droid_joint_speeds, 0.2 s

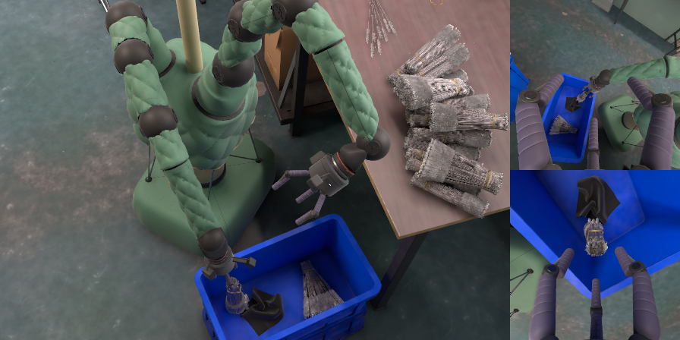R joints -45 94 20 38 -13 37 94, 407 357 416, -1 15 -99, 61 78 11, 70. L joints 69 -6 21 95 44 76 102, 330 510 893, 62 -50 -60, -4 -79 62, 99. Torso joints 6. Camera 921 752 2050, -46 -26 -85, -49 87 0

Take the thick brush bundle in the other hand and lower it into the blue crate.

[-0.08, -0.53, 0.16, 0.37, 0.03, 0.02, 0.05, 0.32, 0.00, 0.00, 0.00, 0.00, 0.00, 0.00, 0.00, 0.03, 0.000]
